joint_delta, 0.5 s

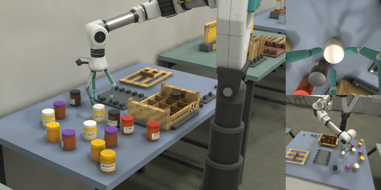R joints 75 27 -96 71 -99 74 -31, 576 -80 98, -1 0 -100, -22 -97 0, 55, tips 0 -34 199, 29 17 199, -30 17 199. Torso joints 482. Base. Camera -217 1395 800, 34 -86 -37, -92 -38 3

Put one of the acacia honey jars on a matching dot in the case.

R491497498491495488497506t500497500i503502500m498502500 B500500500
